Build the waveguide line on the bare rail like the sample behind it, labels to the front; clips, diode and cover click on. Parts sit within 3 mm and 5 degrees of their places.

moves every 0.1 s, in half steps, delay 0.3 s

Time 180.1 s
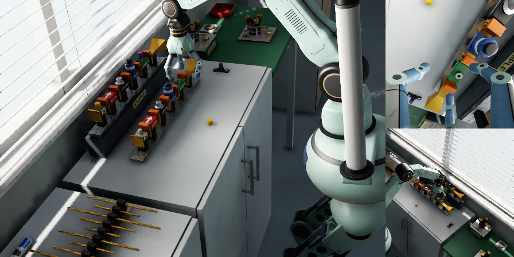C535 R473718646500600500406500535085t500449647i543526647m456525647e539619602

R539470559t500512500i489493500m511494500
R546472569t500513500i489493500m511494500
R549480575t500508500i490494500m511494500
R550488574t500506500i495497500m505497500
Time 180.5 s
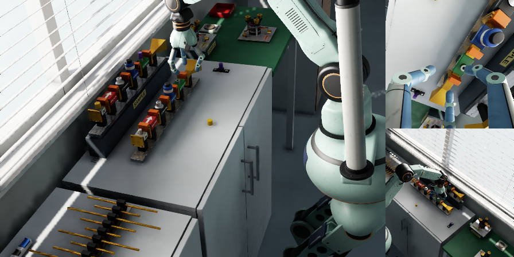C535 R478713653500600500406500535060t500463647i533519647m466519647e542618605

R549494575500502500500t500503500i496498500m505497500
R549500575t500508497i491495496m508495496
R549508575t500501499i498499499m502499499
R550518574m501500500
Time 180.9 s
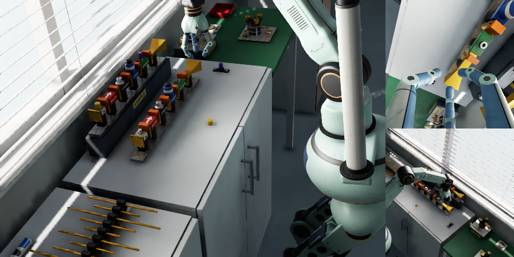C535 R489709670500600500406500535037t500474647i522513647m476514647e546619612

R549530569i503502502
R542546562t500499501
R534560553
R524570537
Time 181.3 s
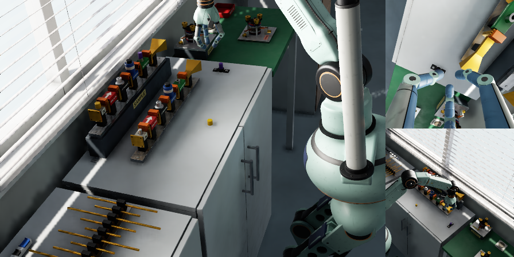C535 R500711686500600500407500536030t500477646i519511646m480512646e548624621

R516574523
R510564510
R503548503
R500524500
